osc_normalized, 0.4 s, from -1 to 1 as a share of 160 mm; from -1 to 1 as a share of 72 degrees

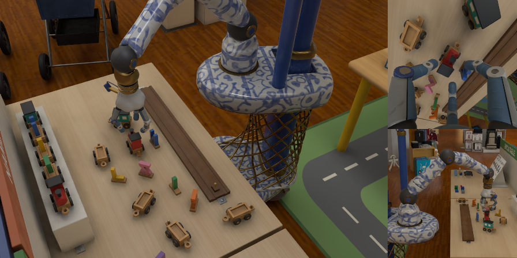R 474 333 924, 0 -1 -100, -94 -33 1, 58, tips 0 -40 146, 30 18 146, -30 18 146. Base. Camera 400 1272 1796, -9 -71 -70, -99 13 0

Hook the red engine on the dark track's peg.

[0.002, 0.008, -0.029, 0.000, 0.000, 0.000, 0.07, 0.000, 0.000, 0.000, 0.000, 0.000, 0.000, 0.000, 0.000, 0.000, 0.000, 0.000, 0.000]
